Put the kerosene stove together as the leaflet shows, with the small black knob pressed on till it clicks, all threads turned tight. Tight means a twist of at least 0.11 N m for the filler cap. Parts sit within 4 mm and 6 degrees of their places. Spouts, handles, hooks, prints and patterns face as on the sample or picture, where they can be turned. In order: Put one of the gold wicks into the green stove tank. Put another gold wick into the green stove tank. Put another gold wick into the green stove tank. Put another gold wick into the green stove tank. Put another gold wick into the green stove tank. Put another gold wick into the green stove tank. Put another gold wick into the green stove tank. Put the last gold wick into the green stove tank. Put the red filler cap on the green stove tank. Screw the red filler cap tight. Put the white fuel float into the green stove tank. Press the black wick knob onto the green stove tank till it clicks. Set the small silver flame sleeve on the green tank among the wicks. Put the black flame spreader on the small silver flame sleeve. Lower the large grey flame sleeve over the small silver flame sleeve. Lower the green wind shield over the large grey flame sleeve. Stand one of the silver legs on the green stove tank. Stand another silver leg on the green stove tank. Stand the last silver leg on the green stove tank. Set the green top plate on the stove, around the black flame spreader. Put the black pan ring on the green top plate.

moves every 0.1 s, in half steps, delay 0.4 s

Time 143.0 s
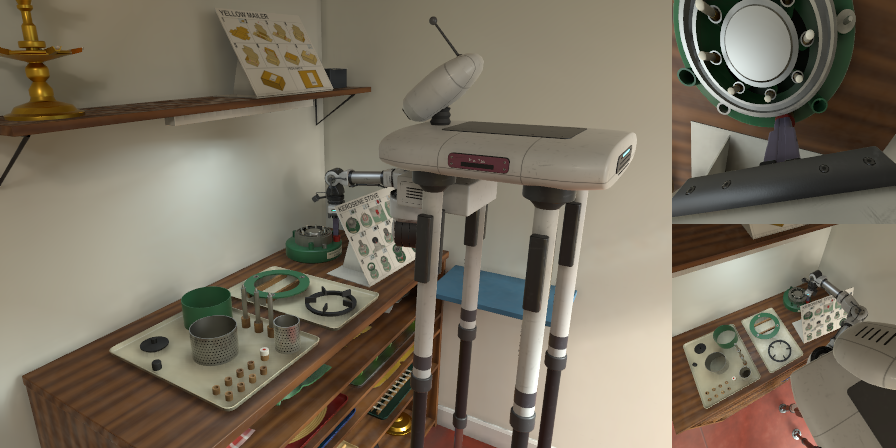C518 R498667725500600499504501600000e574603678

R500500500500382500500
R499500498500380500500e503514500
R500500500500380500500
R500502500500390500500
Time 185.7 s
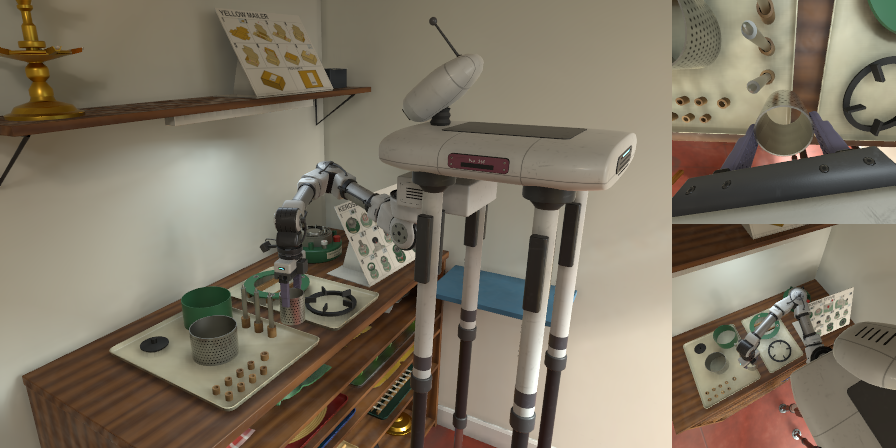C518 R467658571500600499534501594069e494592656

R507482608500516500500e602510541
R506482607501516502500e594510529
R504480608503516500500
R503480609502516499500
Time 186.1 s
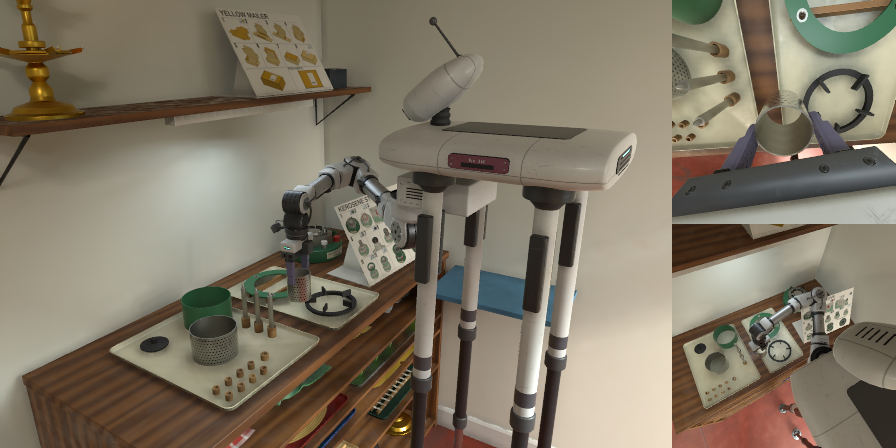C518 R470653594500600499545501589069e517592671

R503482609500516500500
R501482608500518500500
R500482609502518499500
R500482609502516499500
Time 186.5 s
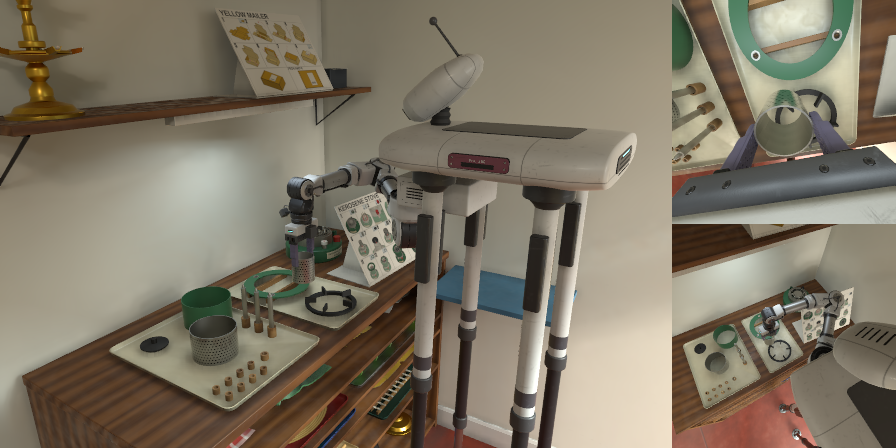C518 R472649617500600499556501583069e538594678

R500482609501516502500
R500482609501516502500
R500482609502516499500e521506500
R499482608502516499500
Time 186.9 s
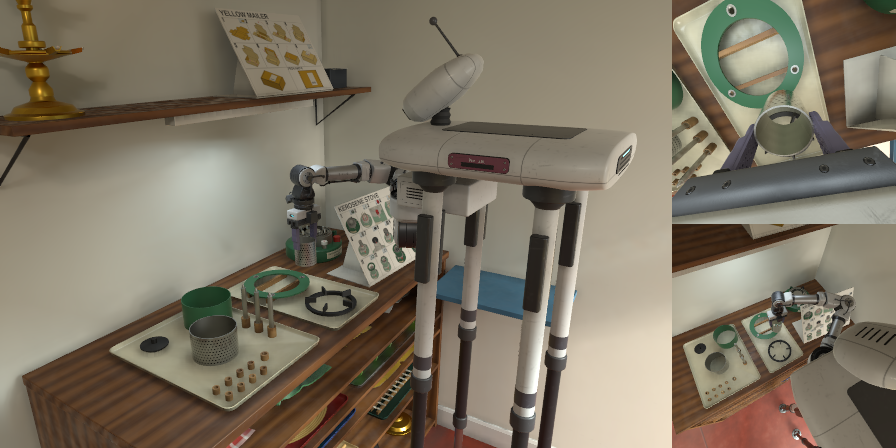C518 R473645641500600499566501575069e553596679

R499482608500516500500
R500482609501516502500
R503484609503516500500
R503486609503516500500
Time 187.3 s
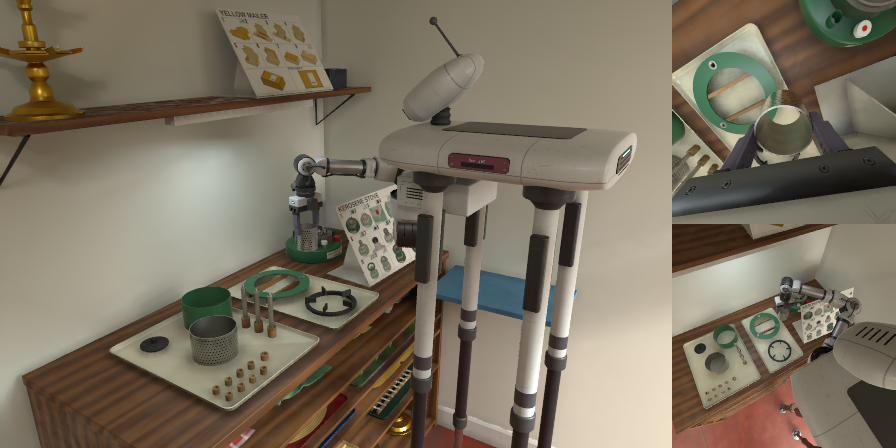C518 R473641665500600499574501567069e560596679

R501486608502516499500
R500490609502516499500
R503494609501516502500
R503504604501516502500
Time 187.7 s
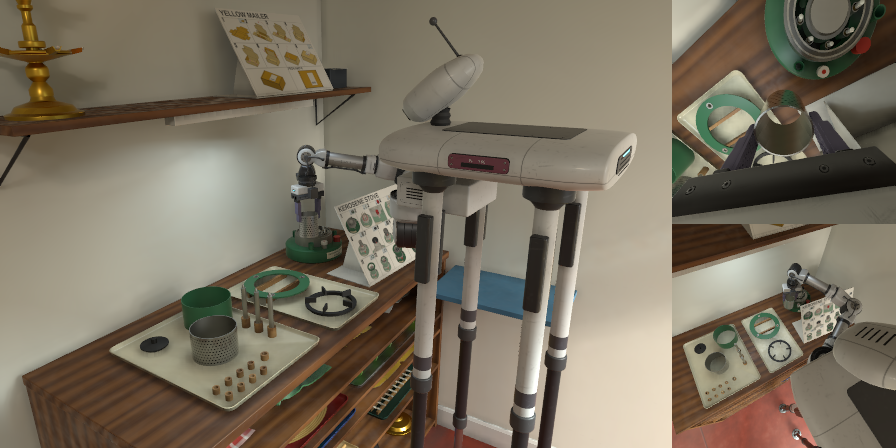C518 R474638689500600499582501557069e561596679

R504518595503516500500
R501530571503514500500
R499538538502508499500
R496532514500504500500
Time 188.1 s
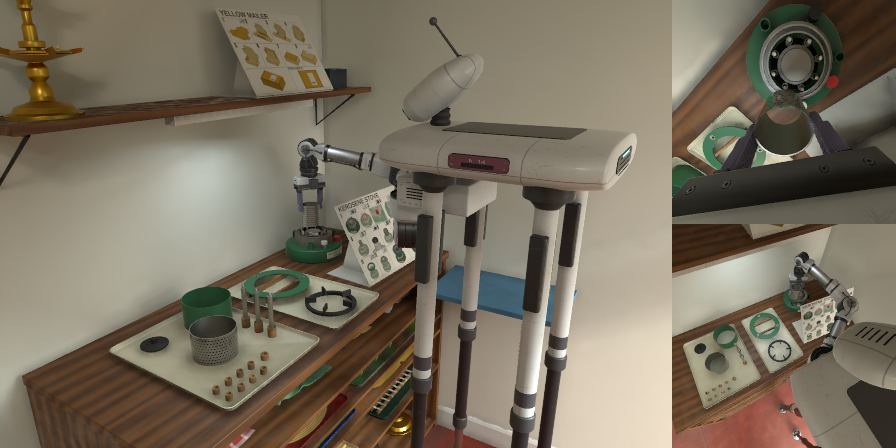C518 R475636712500600498588501547069e556596679

hold
R500502500
hold
hold
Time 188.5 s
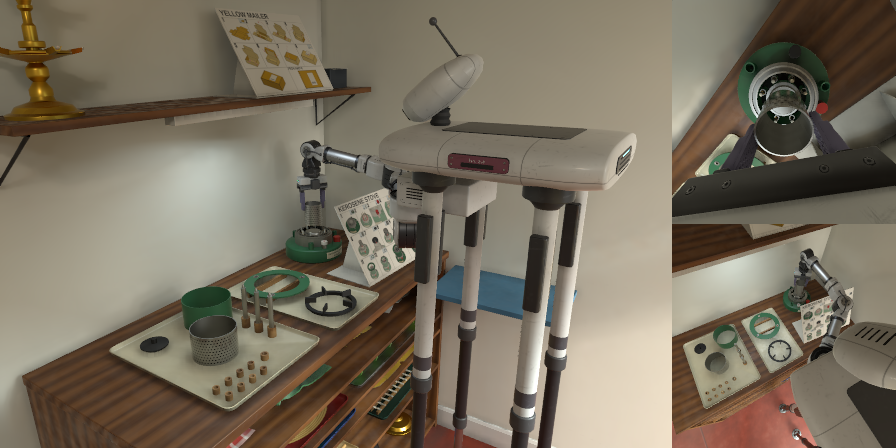C518 R476642728500600499593501538069e550599680

R499514498
R500526497
R502528499
R500522500
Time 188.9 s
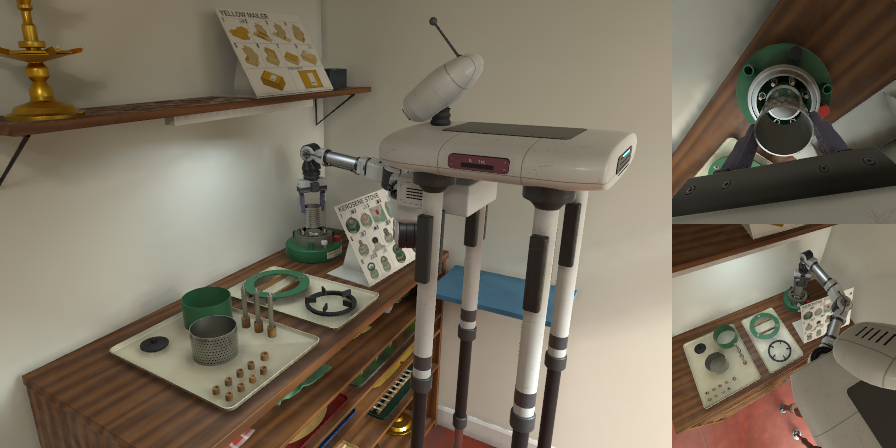C518 R476644728500600499593501537069e550600680

R499518498
R499518498
hold
R500504500500500500500
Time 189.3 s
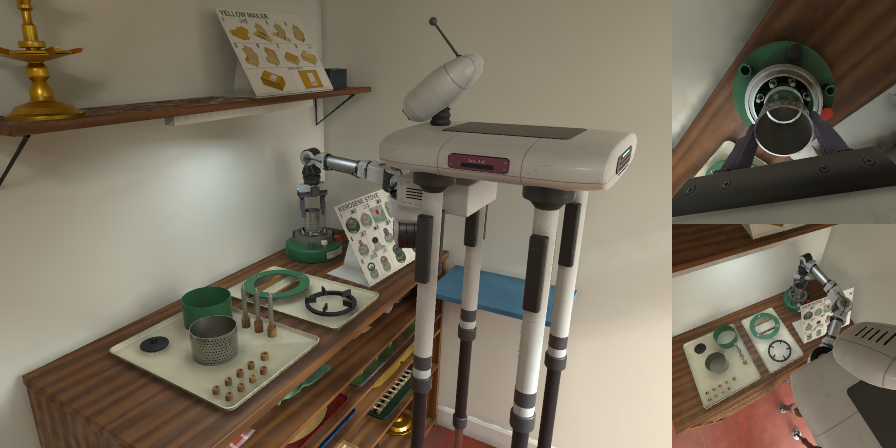C518 R476649728500600499593501537069e551602680

hold
hold
R500502500500500500510
hold
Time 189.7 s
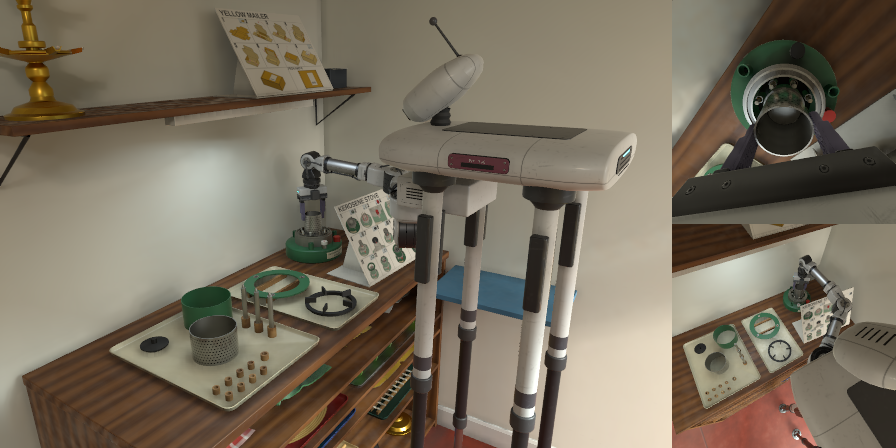C518 R476651728500600499593501537069e551603681

hold
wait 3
R500486500
R500464500
R496450493501498502500
